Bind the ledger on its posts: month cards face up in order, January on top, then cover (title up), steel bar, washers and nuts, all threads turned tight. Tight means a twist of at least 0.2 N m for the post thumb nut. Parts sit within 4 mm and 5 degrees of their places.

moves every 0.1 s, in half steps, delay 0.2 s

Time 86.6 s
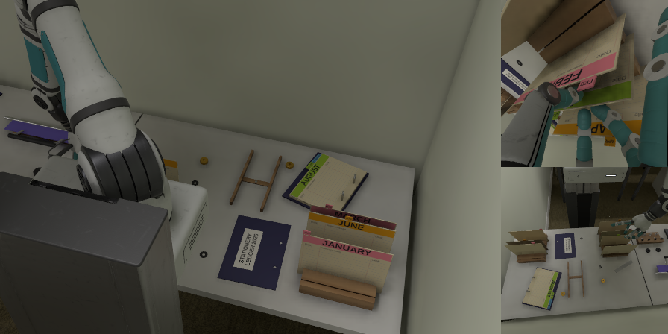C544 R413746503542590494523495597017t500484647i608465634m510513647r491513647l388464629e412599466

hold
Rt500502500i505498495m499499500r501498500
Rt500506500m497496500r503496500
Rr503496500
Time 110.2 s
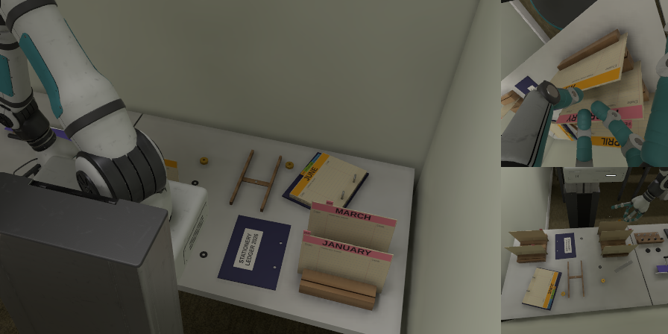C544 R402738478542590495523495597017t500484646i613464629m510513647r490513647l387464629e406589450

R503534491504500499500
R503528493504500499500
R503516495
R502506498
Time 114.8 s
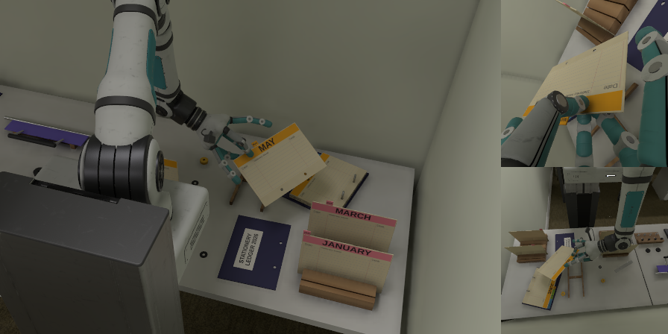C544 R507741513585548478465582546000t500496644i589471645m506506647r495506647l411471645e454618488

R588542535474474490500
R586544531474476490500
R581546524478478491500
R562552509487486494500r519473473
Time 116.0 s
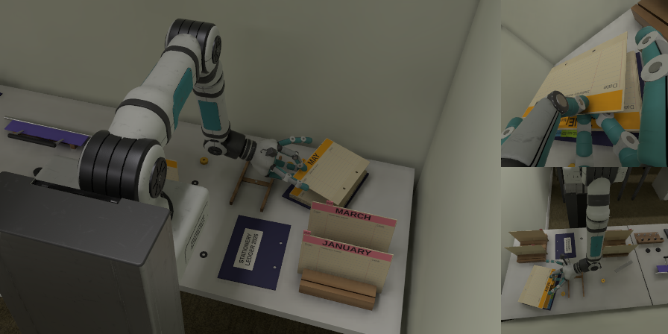C544 R540762522594533490468594509000t500496644i589471645m506506647r495506647l411471645e472647492

R498500500502498500500
R498504502504496497500
R498512502
R500518498
R500518498
R502518498
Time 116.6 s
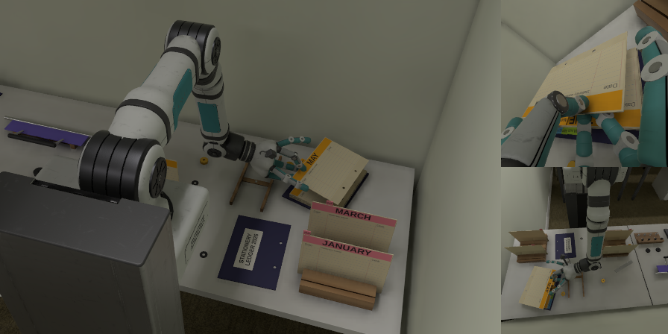C544 R539764523594532492469594510000t500496644i589471645m506506647r495506647l411471645e471649492

R502522498500500502500
R503524495503500504500
R503516495505500507500
R503504495505500509500
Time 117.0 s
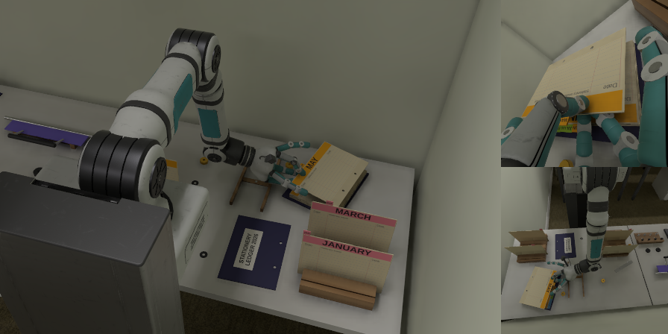C544 R540769523594533492468594510000t500496644i589471645m506506647r495507647l411471645e472654492

R502496498
hold
hold
Rm480476477r519472472
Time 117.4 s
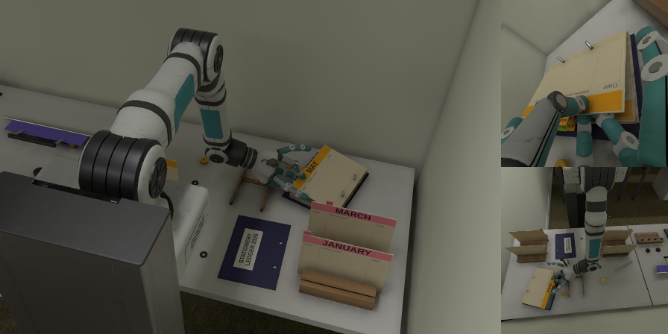C544 R540771522592537493464592513000t500496644i589471645m506506647r495507647l411471645e472652492

Rt500521484m484482483r515478480
R502500498t500508495m494493495r506492494
R502502498t500499500m500500499r500501500
Rm500500499
Rt500499499m500500499r500500499
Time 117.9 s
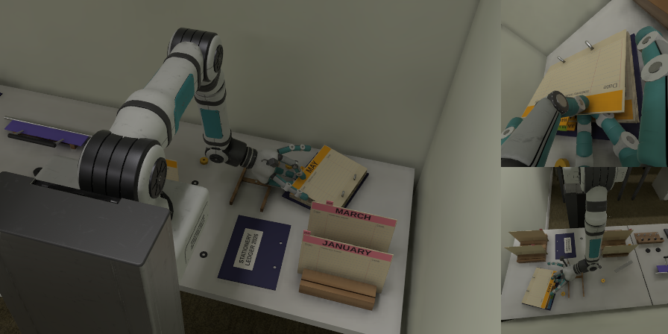C544 R540771522592537493464592513000t500495644i589471645m506507648r494508648l411471645e473652492

R498498498m500500499
R496498501t500497500i502500499m501501499r499501499l498499499
R492498503t500492501i509497495m503505499r496505499l491497496
R489498506t500490502i513496492m502504499r497504499l487496493
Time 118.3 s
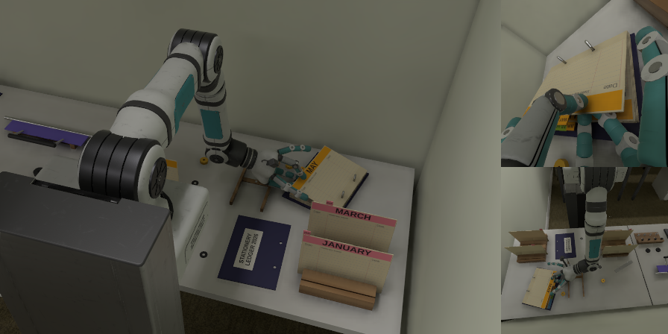C544 R540771522592537493464592513004t500493644i589471645m508509648r493509648l411471645e472652492

R476494514t500493502i513496492l487496492
R463484522t500498501i512496492l488496491
R451458526502500500500i509497494l489496491
R443434525504504501500i508497494l491497493
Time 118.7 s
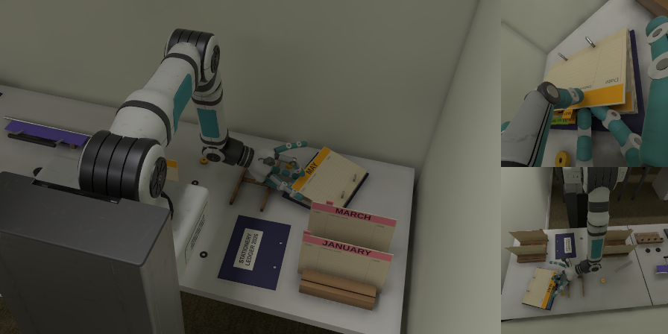C544 R535770525592537493464592513017t500484646i602467638m510513647r490513647l398467638e468652493

R427432515511510504500i506498495
R413444503517516507500
R404454494522522509500
R401458491524524509500
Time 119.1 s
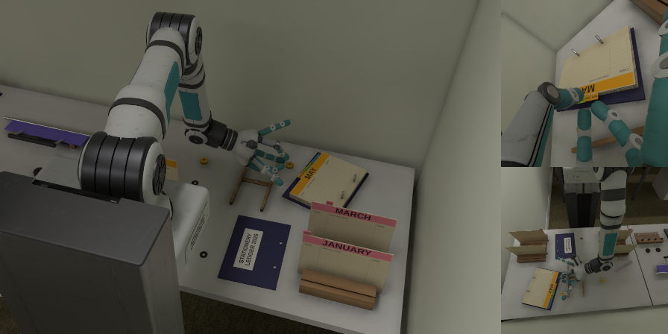C544 R521758530591540491463591520016t500484646i611464631m510513647r490513647l387464629e457639493

R403460490524524511500
R403460488524524511500
R401460489526524510500
R401462489526524510500
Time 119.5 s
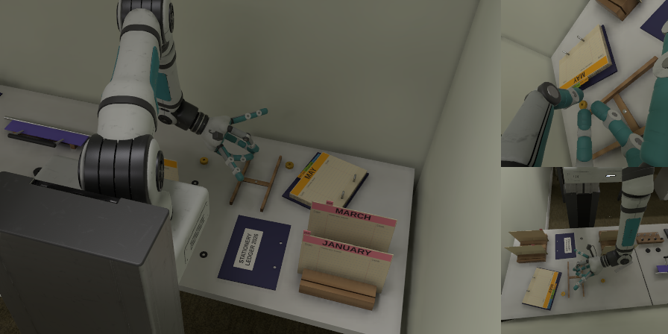C544 R499749528586548484462582542016t500484646i612464630m510513647r490513647l387464629e445627491

R403462490524524511500
R403462490524526511500
R405462490524526511500
R407466490526526510500
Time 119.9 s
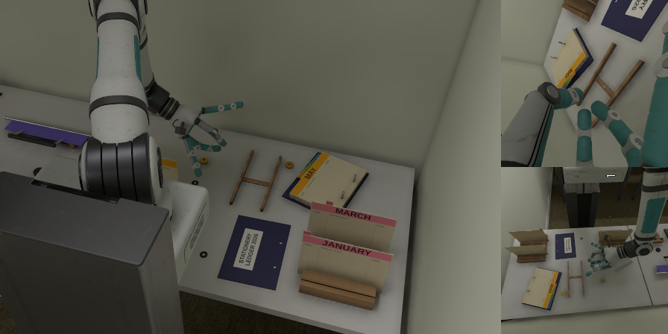C544 R477741526579558480466570563016t500484646i612464630m510513647r490513647l387464630e435617486

R413470489526526510500
R420474490526526510500
R426478493526526512500
R432482492526526512500
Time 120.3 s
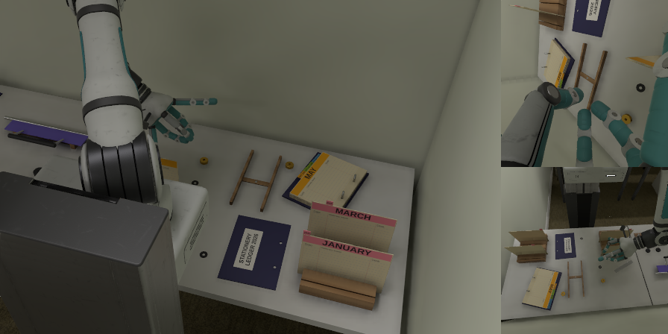C544 R456735524570567478475553581016t500484646i612463630m510513647r490513647l387464630e428609480

R436484492528526510500
R438484491528526510500
R440486491526526512500
R442488493526524512500
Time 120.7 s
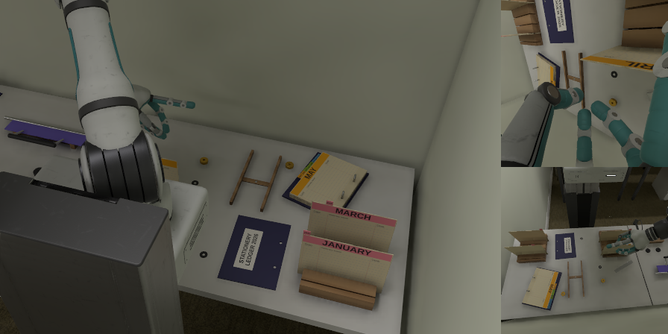C544 R440731523561577480489533594016t500484646i612464630m510513647r490513647l387464630e424603475

R444490492526524510500
R444490492526526510500
R444490492526526512500
R446496490526524510500
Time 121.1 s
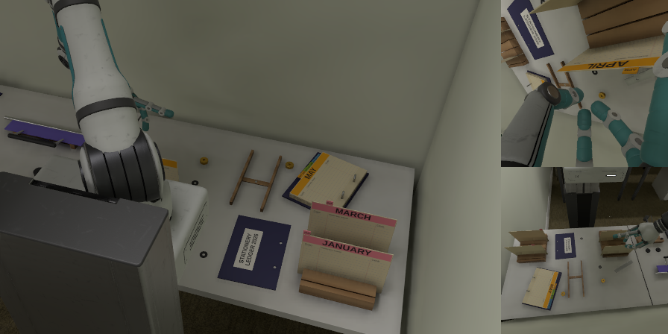C544 R427729522551585486505513599016t500484646i612464630m510513647r490513647l387464630e421598470

R456518492522518509500
R469542493515512506500
R485544496507508505500
R496532499
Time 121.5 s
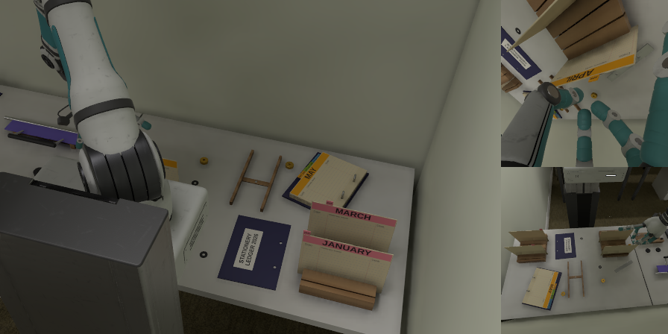C544 R416732521543590494521497598016t500484646i612464630m510513647r490513647l387464630e418598468

R502514498
R503502495
hold
hold
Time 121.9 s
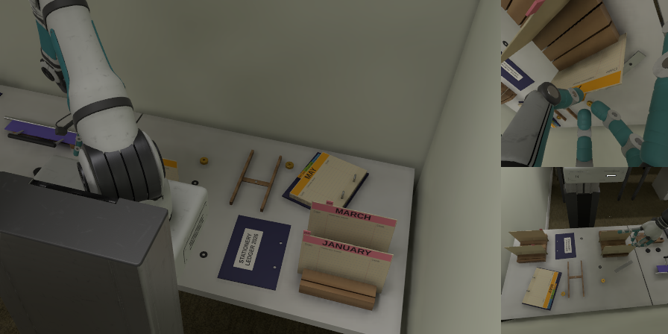C544 R414738521542591494523496597016t500484646i612464630m510513647r490513647l387464630e417600469

hold
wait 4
R504506497
R504516497
R504528497
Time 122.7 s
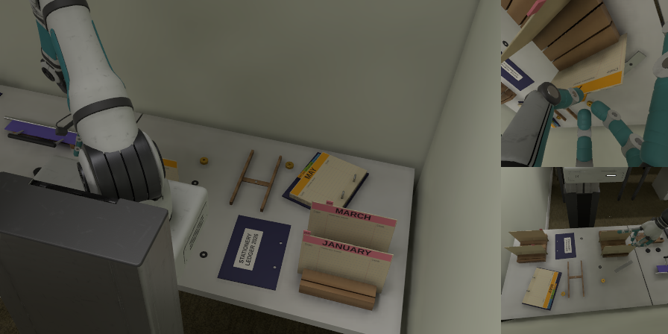C544 R415739521542591494523496597016t500484646i612464630m510513647r490513647l387464630e417600470

R504534497
R504528497
R504516497
R504506497
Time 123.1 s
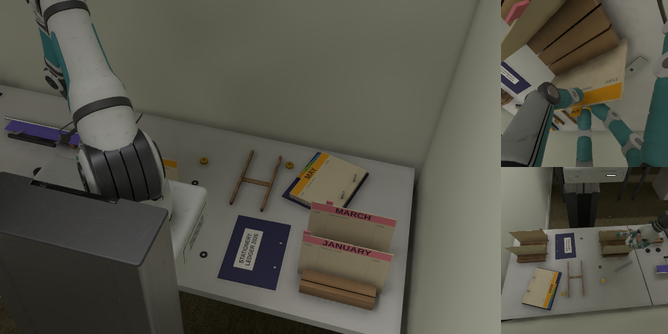C544 R415745521542591494523496597016t500484646i612464630m510513647r490513647l387464630e416605472

hold
R502498498
Rt500501500m499498500r501498500
Rt500504500m497496500r503496500
Rr503496500
Rt500504501m496496500r504495500
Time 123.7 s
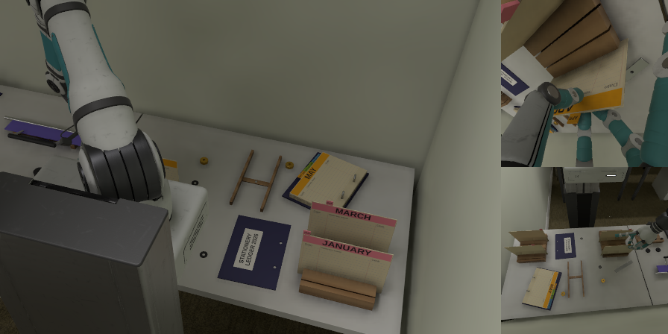C544 R415746521542591494523496597015t500485646i612464630m509513647r491513647l387464630e416605473

Rt500504500m496495499r504495499
Rt500505500r504495500
Rt500506500m495494502r505494502
Rt500501499
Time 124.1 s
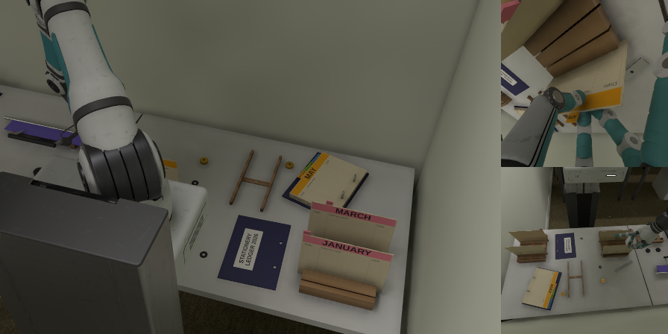C544 R415746521542591494523496597004t500490647i612464630m507508647r493508647l387464630e416605473

Rt500512491i498501502m491490490r509489490l501500501
Rt500523481i495501504m484480478r516480479l504501504
Rt500531472i494502505m480476469r520475470l507502506
Rt500529476i494502505m481476473r519476474l507502506
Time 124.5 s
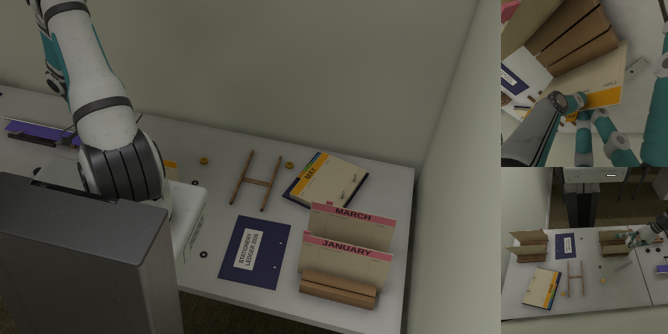C544 R415746521542591494523496597000t500492646i612464630m506505650r494505649l388464630e416605473

R502496498i494502505l506502505
R502486498t500527478i494502505l506502505
R502470498i494502504r519475475l506502504
R504444497i494502504
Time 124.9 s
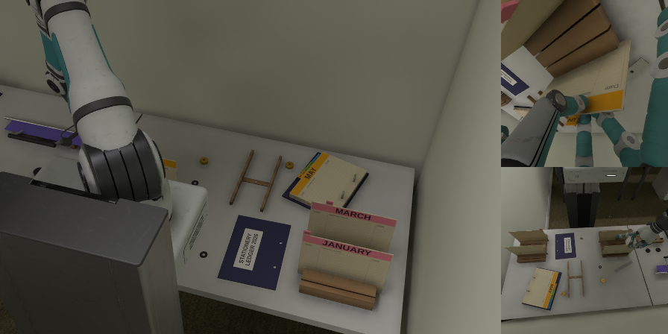C544 R415746521542591494523495597000t500495644i605466636m506506647r495506647l395466636e416605472

R509420495i494502504
R515404494i494502504l504501503
R519396493i495502503r518474475l506502503
R519394493r518473474l504501503
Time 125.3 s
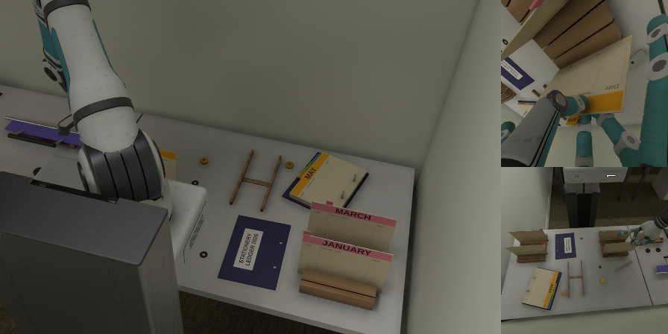C544 R416733521541591495523495597000t500496644i598468641m506506647r495506647l401468640e420594465

R523398492498500498500t500525479l501500500
R538410494493494497500i498500501l501500500
R556428496487488494500l497499498
R571468499480484491500
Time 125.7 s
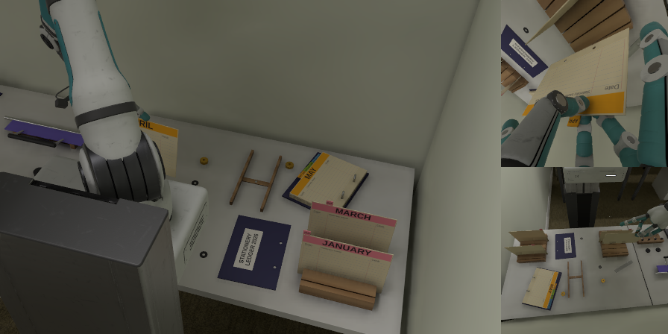C544 R421710520542591494522496597000t500496644i593470644m506506647r495506647l404469642e427582455

R580508504474480490500
R584530505472478490500
R583538503474476490500
R581540502474476490500
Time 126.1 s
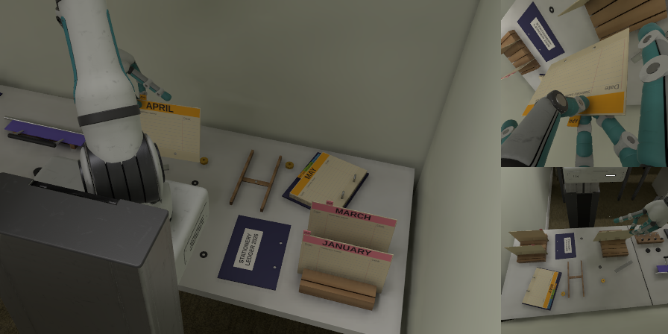C544 R437706520548586486509511599000t500496644i592470644m506506647r495506647l402468641e432584459

R581538502474476488500
R581538502474476488500
R581538500474476490500
R581538502474476490500
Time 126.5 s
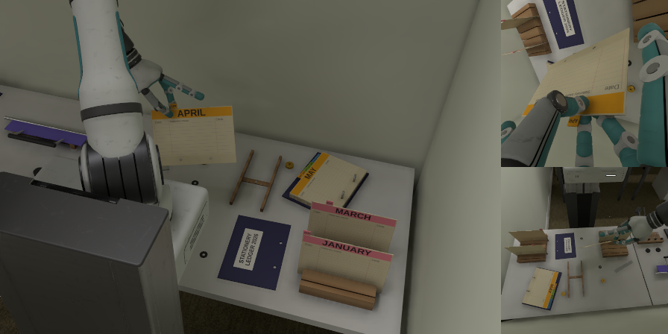C544 R456715521558579478493532595000t500496644i592470644m506506647r495506647l401468641e436591468

R581538502474476490500
R581538502474476490500
R581538502474476490500
R581538502474476490500
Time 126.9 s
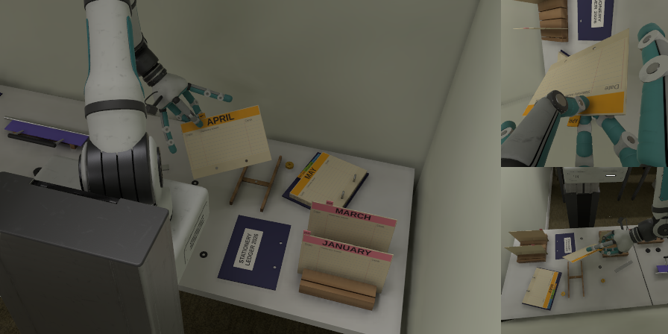C544 R474724521567569474479551583000t500496644i592470644m506506647r495506647l401468641e441600477

R581538502474476490500
R581540502474476490500t501525479m480475475r519473473
R581540502474476490500
R579538502476476489500
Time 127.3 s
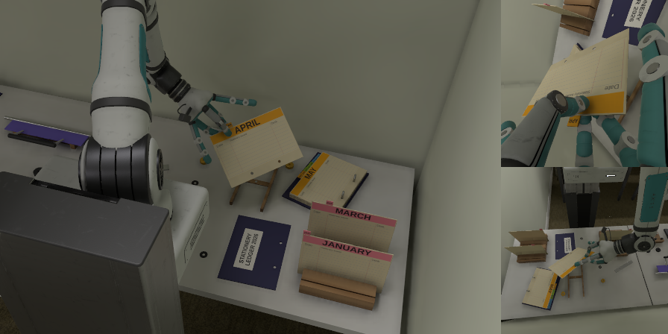C544 R492732522577559474470569566000t500496644i592470644m506506647r495506647l401468641e447611484

R579538500476476489500
R581538500474474490500
R581538502474474490500
R581538502474476490500
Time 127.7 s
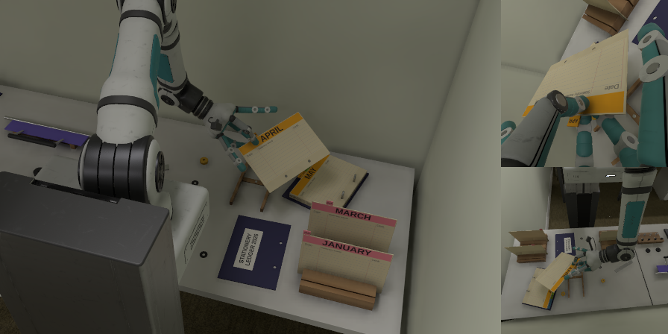C544 R510741523585548478466582545000t500496644i592470644m506506647r495506647l401468641e455622489

R581540502474476490500
R581542500476476489500
R574544497480478491500
R557548491487486494500
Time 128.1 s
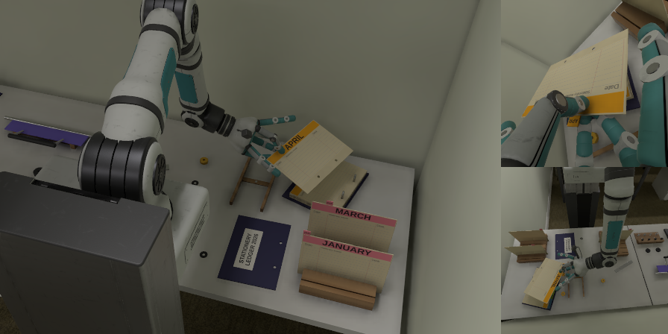C544 R528750524591537485466592520000t500496644i592470644m506506647r495506647l401468641e465635491

R538548486
R520536487
R511520492500498500500
R505508495t501525480m479476475
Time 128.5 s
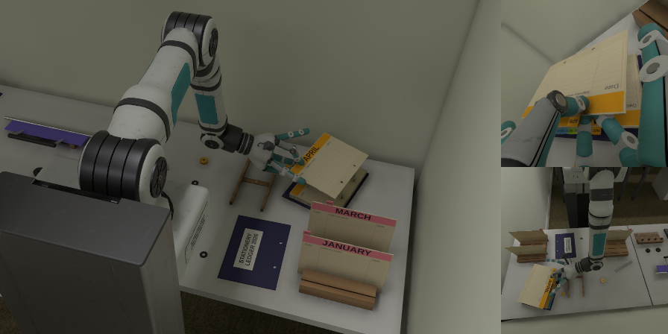C544 R539760522594533489468594510000t500496644i592470644m506506647r495506647l401468641e471645492

hold
R500498498502500500500t501525480
Rt501525480
Rt501525480
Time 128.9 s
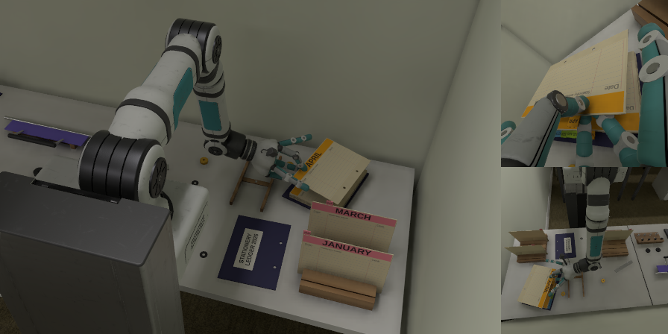C544 R540762522594533490468594510000t500496644i592470644m506507647r495507647l401468641e472647492

Rt501525480
R502502502502498502500t501525480
R501506504503494506500t501525480
R500512502503496504500t501525479r520473472
R502516500t501525479
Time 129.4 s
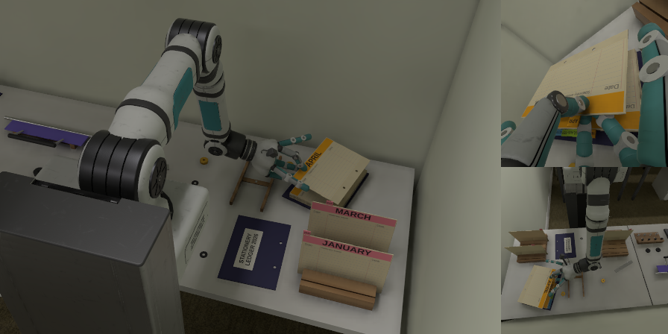C544 R540763523593535492466593510000t500496644i592470644m506507647r495507647l401468641e472646491

R502518498t501525479
R502516498t501525480
R502520498503500504500t502525480
R501522496503500506500t502525480
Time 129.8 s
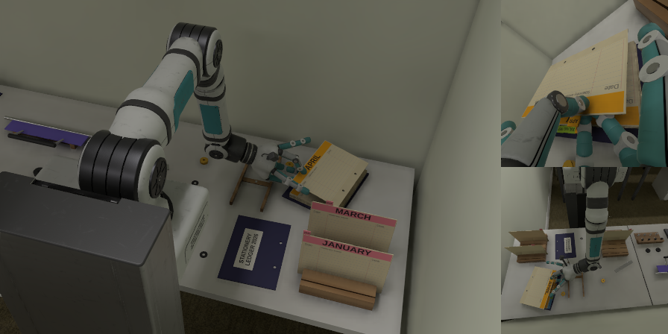C544 R540767523593535493466593510000t500496644i592470644m506507647r495507647l401468641e472650492

R503514495505500507500t502525480
R504502497505500507500t502525480
Rt502525480r520472472
Rt502525480
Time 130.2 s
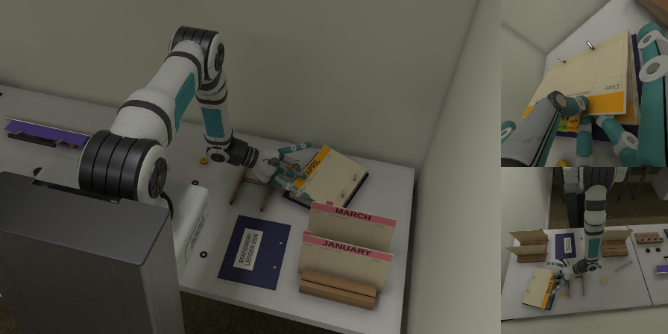C544 R541770523591540494461591513000t500496644i592470644m506507647r495507647l401468641e474650491

Rt502525480
Rt502525480
Rt501519485m483481482r516478480
R500500498t500507496m494493495r506492495
Rt500499500m500501500r500501500
R502500498
R502500498m500500499r500500499
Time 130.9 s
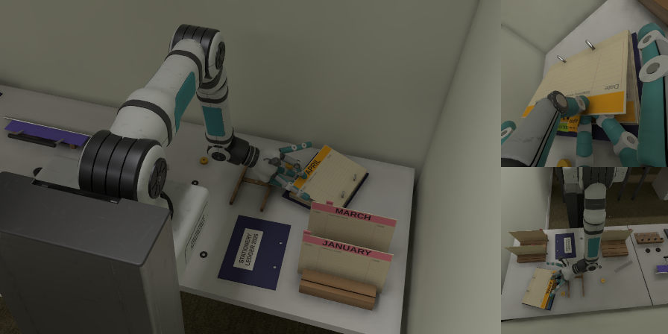C544 R541771523591540494461591513000t500496644i592470644m506508648r495508648l401468641e474650491

R500500498t500499500r500499499
R496498501t500497500m501501499r499501499
R492498503t500491501i507498496m503504499r496505499l495499497
R489496506t500489501i512496492m502504499r497504499l491497493
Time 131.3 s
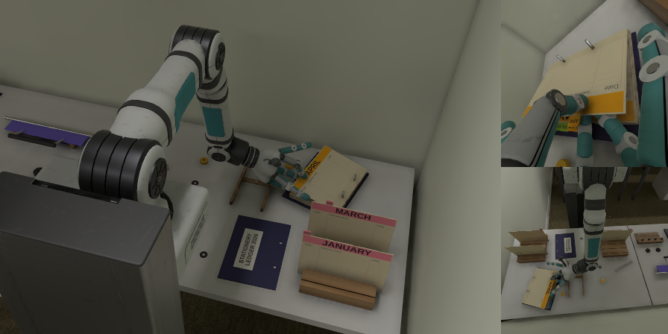C544 R540771523591540494461591513004t500494644i592470644m508509648r494510648l401468641e473650491

R479494511t500492501i513496492l493498494
R468488519t500498501i512497492l493498495
R459462522502500502500i510497492l493498494
R459436520506504501500t500501501
